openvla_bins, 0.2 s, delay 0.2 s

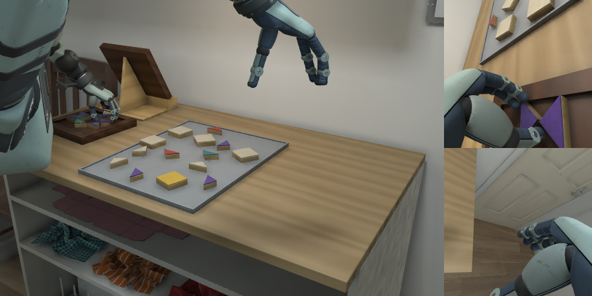R 93 -102 673, -1 92 38, 96 -11 28, 81, tips 13 -10 103, 18 89 104, 3 90 105, -11 90 102. L -366 -91 1422, -1 92 39, -100 0 -1, 34, tips 13 -16 105, 20 -62 105, 5 -63 105, -8 -34 54. Base. Camera 499, 0 -92 -38

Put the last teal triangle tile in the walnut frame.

128 128 128 128 128 128 255 128 128 128 128 128 128 128 128 128 128 128 128 128 126 127 128 128 128 110 128 128 128 128 128 128 128 128 128 128 128 128 128 128 128
